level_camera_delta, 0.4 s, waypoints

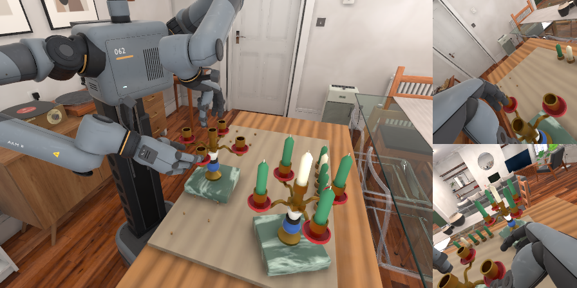R -75 345 505, 56 50 67, 69 16 -70, 33, tips 16 12 123, 27 80 125, 6 44 75, -13 40 67. L -20 293 620, 1 100 -1, -46 0 -89, 61, tips 17 -8 124, 27 -85 125, 6 -85 125, -13 -40 66. Base. Camera 567, -1 53 85, 100 1 0

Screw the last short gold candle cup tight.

R506499505503499497501t500500500i500500500m500500501r500500500 L505506498500501500499t500500500i500500500m500500500r500499499 B500500500
